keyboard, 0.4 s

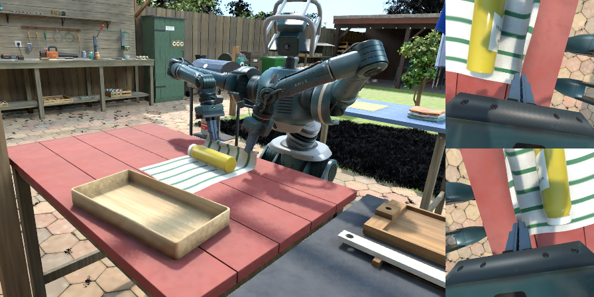R -22 350 1232, 19 95 -25, -71 -5 -70, 2. L 105 353 1101, -25 95 19, 71 4 70, 2. Base. Camera 1222, 1 31 95, 100 -4 0

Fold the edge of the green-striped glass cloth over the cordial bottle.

R> a45 r28 s43 k4 j4 x1 L> a46 r27 s46 k4 j4 x2
